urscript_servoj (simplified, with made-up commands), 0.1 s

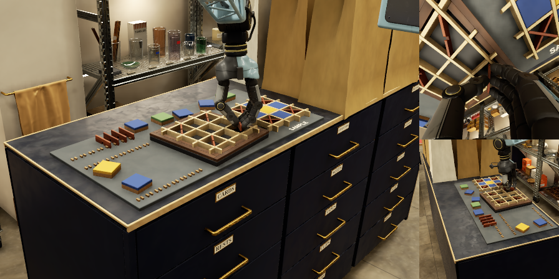R joints -50 95 -63 108 98 73 74, 596 10 70, -15 4 -99, -69 -72 7, 0, tips 0 -12 175, 30 10 177, 0 10 177, -30 10 178. Torso joints 862. Base. Camera -117 997 574, 58 -70 -42, -76 -65 2
servoj([-0.8693, 1.6656, -1.1034, 1.8928, 1.7074, 1.2690, 1.2884])
rq_move(255)
set_thumb([0.000, -0.012, 0.175])
set_index([0.030, 0.010, 0.177])
set_middle([0.000, 0.010, 0.177])
set_ring([-0.030, 0.010, 0.178])
set_torso([0.862])
set_base([0.000, 0.000, 0.0000])

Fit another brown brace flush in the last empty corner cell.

servoj([-0.8623, 1.6673, -1.1019, 1.8838, 1.7056, 1.2699, 1.2882])
set_thumb([0.000, 0.007, 0.166])
set_index([0.030, 0.000, 0.173])
set_middle([0.000, 0.000, 0.173])
set_ring([-0.030, -0.002, 0.172])
set_base([0.000, 0.000, 0.0002])
